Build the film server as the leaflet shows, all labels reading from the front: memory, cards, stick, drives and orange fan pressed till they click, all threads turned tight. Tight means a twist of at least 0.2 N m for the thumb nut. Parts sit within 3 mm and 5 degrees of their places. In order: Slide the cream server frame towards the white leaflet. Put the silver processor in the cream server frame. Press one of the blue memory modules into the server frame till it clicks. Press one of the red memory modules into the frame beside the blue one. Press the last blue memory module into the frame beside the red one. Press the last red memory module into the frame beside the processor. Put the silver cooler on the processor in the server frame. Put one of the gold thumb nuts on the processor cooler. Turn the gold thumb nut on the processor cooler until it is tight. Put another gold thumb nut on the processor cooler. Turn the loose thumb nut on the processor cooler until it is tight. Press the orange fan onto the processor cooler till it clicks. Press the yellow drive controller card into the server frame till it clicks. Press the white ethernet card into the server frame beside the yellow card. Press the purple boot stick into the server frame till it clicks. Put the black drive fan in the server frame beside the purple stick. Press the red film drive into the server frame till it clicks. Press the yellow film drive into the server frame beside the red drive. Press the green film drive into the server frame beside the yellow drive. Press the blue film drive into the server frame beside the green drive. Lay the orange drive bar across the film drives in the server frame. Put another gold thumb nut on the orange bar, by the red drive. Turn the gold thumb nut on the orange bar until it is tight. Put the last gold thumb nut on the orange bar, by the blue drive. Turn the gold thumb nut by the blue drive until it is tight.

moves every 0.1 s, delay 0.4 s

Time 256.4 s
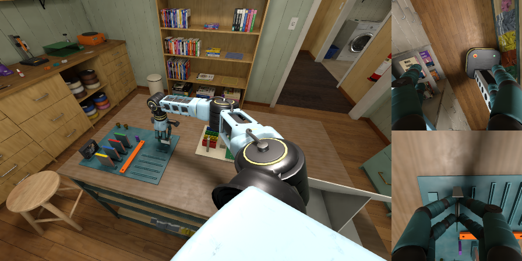C544 R461644386500600501474500403001t519493630i519510631m481509630r481492630e524575345 L399608191500600500558500582112t519566631i519434631m481434631r481566631e432556122 E445544

B466481549
B465481551
B471484541
B484491523
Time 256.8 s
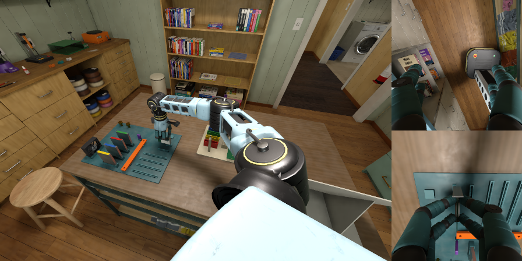C544 R462645385500600500474500403001t519493630i519510631m481509630r481492630e528575344 L400608191500600500558500582112t519566631i519434631m481434631r481566631e435556121 E445544

R495503502
hold
hold
hold
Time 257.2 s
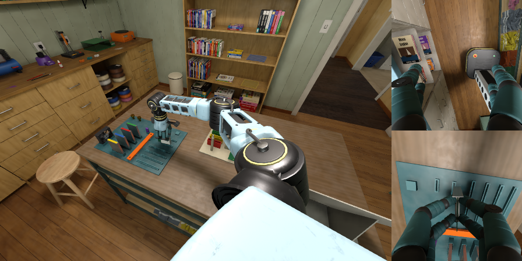C544 R459644386499600501474500403001t519493630i519510631m481509630r481492630e521575346 L398607192499600501558500582112t519566631i519434631m481434631r481566631e429557124 E445544

hold
hold
Rt500523486m500466475
hold
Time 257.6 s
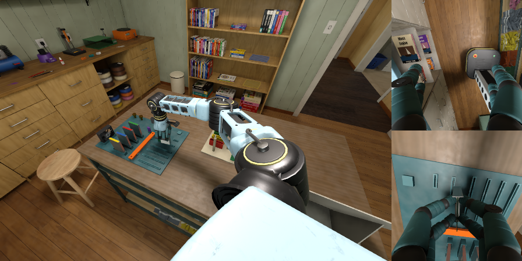C544 R461645385500600500474500403001t519493630i519510631m481509630r481492630e526575344 L399608191500600500558500582112t519566631i519434631m481434631r481566631e433556122 E445544

hold
L501500499
hold
hold
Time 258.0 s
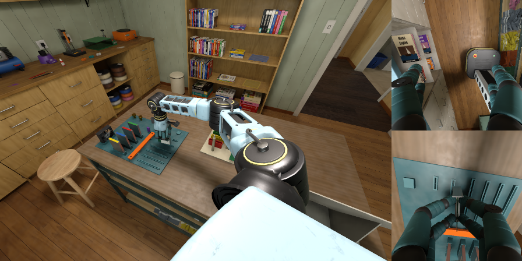C544 R461644386500600500474500403001t519493630i519510631m481509630r481492630e524575345 L399608192500600500558500582112t519566631i519434631m481434631r481566631e432556122 E445544

R503498499
R515493500
R532486500500501500500
R551478500500502500500
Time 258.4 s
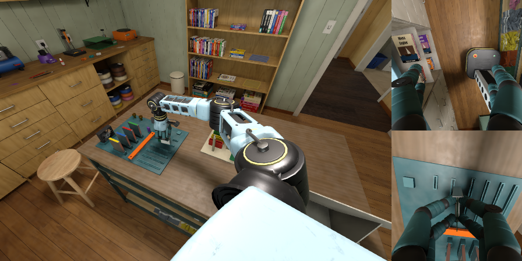C544 R461644386500600501474500403001t519493630i519510631m481509630r481492630e524575345 L399608191500600500558500582112t519566631i519434631m481434631r481566631e432557122 E445544

R564473500500503500500
R572470500500503500500
R574469500499503500500
R574469500499503500500
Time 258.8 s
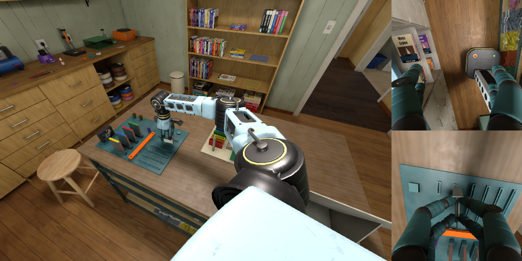C544 R469641386500600501473501404001t519493630i519510631m481509630r481492630e534573346 L399608191500600500558500582112t519566631i519434631m481434631r481566631e432556122 E445544

R574469500
R574469500499503499500
R575471500499503499500
R577480500499503499500
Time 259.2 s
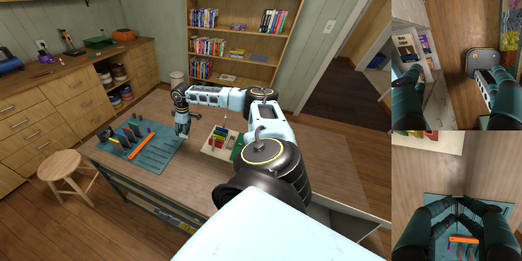C544 R492631386499600501470501405001t519493630i519510631m481509630r481492630e556563343 L399608192500600500558500582112t519566631i519434631m481434631r481566631e432556122 E445544

R579490500499503500500
R579499500499503500500e530473470
R579504500500503500500e526479471
R580507500500503499500
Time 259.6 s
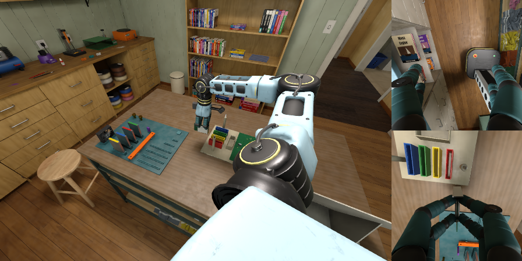C544 R517622386500600501467501406001t519493630i519510631m481509630r481492630e572549335 L399608192500600500558500582112t519566631i519434631m481434631r481566631e431556122 E445544

R580507500500503499500
R580507500500503499500
R579507500500503500500
R579507500500503500500
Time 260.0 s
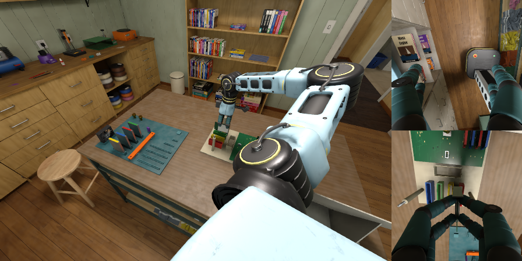C544 R543623387499600501464500407001t519493630i519510631m481509630r481492630e581541325 L399608192500600500558500582112t519566631i519434631m481434631r481566631e431556122 E445544

R579508500500503499500e509506490
R579508500500503499500
R578510500500503499500t499523487
R572519500500503499500
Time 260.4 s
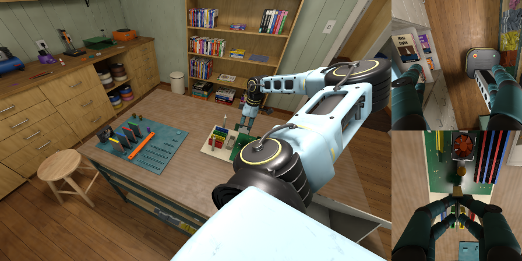C544 R570626387499600500461500408001t519493630i519510631m481509630r481492630e585538319 L399608192500600500558500582112t519566631i519434631m481434631r481566631e431556122 E445544

R562530500500503499500
R543538500
R525539501
R511527501501500498500
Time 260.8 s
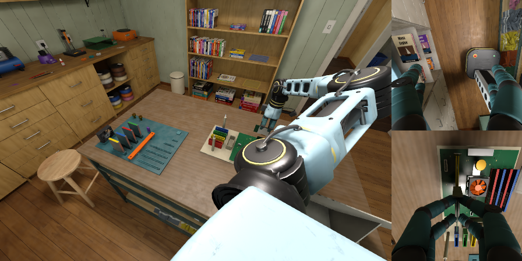C544 R596630387499600500458499409001t518493630i519510631m481509630r481492630e587543318 L399608192500600500558500582112t519566631i519434631m481434631r481566631e431556122 E445544

hold
hold
R499500499
hold
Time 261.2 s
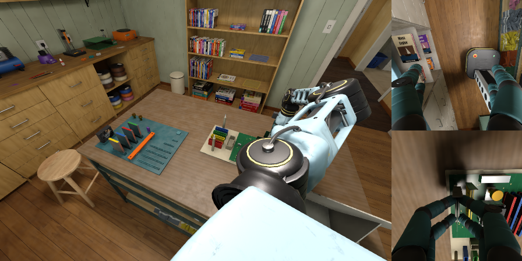C544 R607642387499600500456499410001t518493630i519510631m481509630r481492630e583552324 L399608192500600500558500582112t519566631i519434631m481434631r481566631e431556122 E445544

hold
hold
hold
R499499499
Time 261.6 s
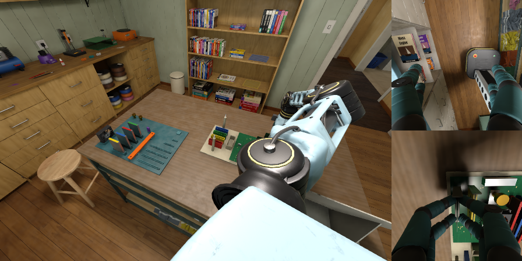C544 R608643387500600500456500410001t518493630i519510631m481509630r481492630e583552324 L399608192500600500558500582112t519566631i519434631m481434631r481566631e431556122 E445544

hold
R499499499
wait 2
R500500499
R500502499499499500500
R500504499499498501500
R500505499
R500505500
R499505500
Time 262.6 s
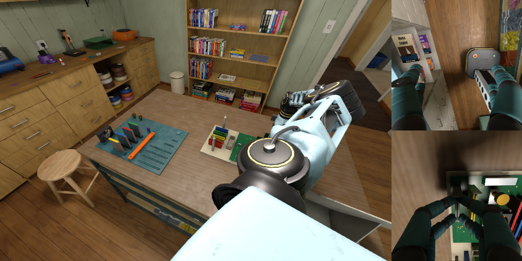C544 R607643387500600500456500410001t518493630i519510631m481509630r481492630e583552324 L399608192500600500558500582112t519566631i519434631m481434631r481566631e431556122 E445544

R499506499
R500507499i500463473m500465474
R500509500
R500510500
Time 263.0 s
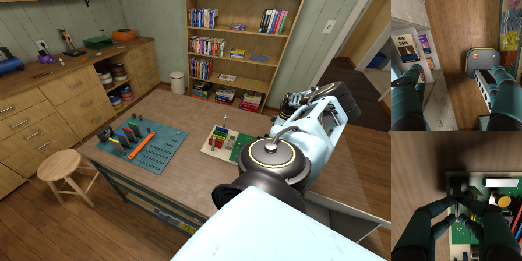C544 R608645387499600499458499409001t518493630i519510631m481509630r481492630e582554326 L399608192500600500558500582112t519566631i519434631m481434631r481566631e431556122 E445544

R500511500t500522488
R500511499t500525485i500464475m500466476r500532477
R500513499
R502502502
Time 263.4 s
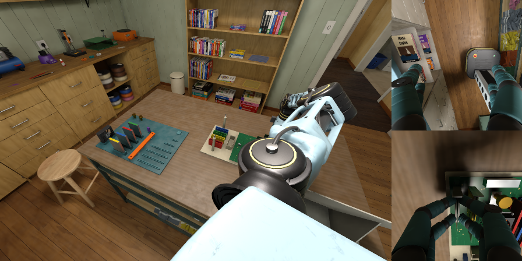C544 R608647388499600500458499409001t518493630i519510631m481509630r481492630e582555327 L399608192500600500558500582112t519566631i519434631m481434631r481566631e431557123 E445544

R501502501
hold
hold
hold
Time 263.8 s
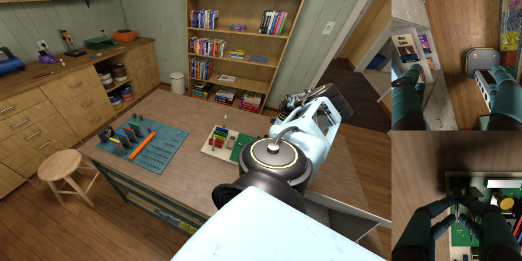C544 R609647389500600500458500409001t519493630i519510631m481509630r481492630e582556329 L399609192500600501558500582112t519566631i519434631m481434631r481566631e432557124 E445544

hold
R499502499
Rt500519490i500471483m500473484r500526485
Rt500507497i500489496m500490496r500509496
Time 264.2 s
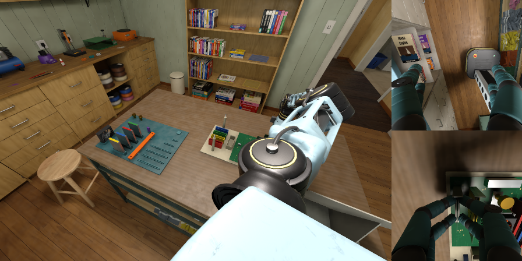C544 R608647388499600499458499409001t519493630i519510631m481509630r481492630e581555327 L399608192500600500558500582112t519566631i519434631m481434631r481566631e431556123 E445544

Rt500499500i500501500m500501500r500499500
R500502499t500497500i500503500m500503500r500497500
Rt500496500i500504500m500504500r500496500
hold
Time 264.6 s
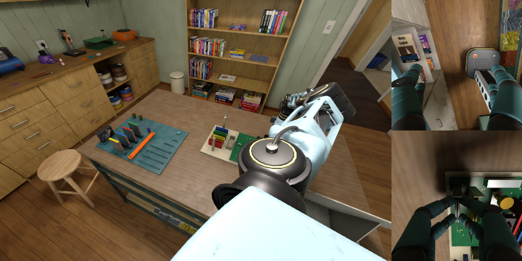C544 R608646388499600499458499409002t519492631i519510631m481510630r481491630e582555327 L399608192500600500558500582112t519566631i519434631m481434631r481566631e431556123 E445544

Rm500501500
Rr500501500
R499497498
R499484499
